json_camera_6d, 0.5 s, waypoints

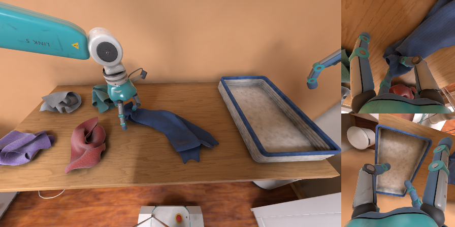R 350 -55 264, 0 65 76, -87 -37 32, 47, tips 0 -30 123, 92 0 112, 0 30 123, -96 0 109. L -148 -12 442, 2 67 75, 100 -2 -1, 2, tips 0 10 122, 75 0 122, 0 -6 123, -75 0 122. Base. Head 0 48. Camera 355, 0 -67 -74
{"right": {"position": [0.350, -0.055, 0.264], "rotation": [-0.488, 0.659, -0.572, -0.873, -0.372, 0.316], "gripper": 0.047, "thumb": [0.000, -0.030, 0.123], "index": [0.092, 0.000, 0.112], "middle": [0.000, 0.030, 0.123], "ring": [-0.096, 0.000, 0.109]}, "left": {"position": [-0.148, -0.012, 0.442], "rotation": [-0.005, -0.746, 0.666, 1.000, -0.015, -0.009], "gripper": 0.002, "thumb": [0.000, 0.010, 0.122], "index": [0.075, 0.000, 0.122], "middle": [0.000, -0.006, 0.123], "ring": [-0.075, 0.000, 0.122]}, "base": [0.000, 0.000, 0.000], "head": [0.001, 0.838]}

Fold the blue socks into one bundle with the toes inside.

{"right": {"position": [0.346, -0.053, 0.265], "rotation": [-0.506, 0.650, -0.567, -0.863, -0.379, 0.335], "gripper": 0.042, "thumb": [0.000, -0.026, 0.123], "index": [0.096, 0.000, 0.108], "middle": [0.000, 0.025, 0.123], "ring": [-0.096, 0.000, 0.109]}, "left": {"position": [-0.150, -0.011, 0.443], "rotation": [-0.009, -0.747, 0.664, 1.000, -0.013, 0.000], "gripper": 0.000, "thumb": [0.000, -0.021, 0.095], "index": [0.076, 0.000, 0.122], "middle": [0.000, 0.035, 0.074], "ring": [-0.076, 0.000, 0.122]}, "base": [0.000, 0.000, 0.000], "head": [0.002, 0.838]}
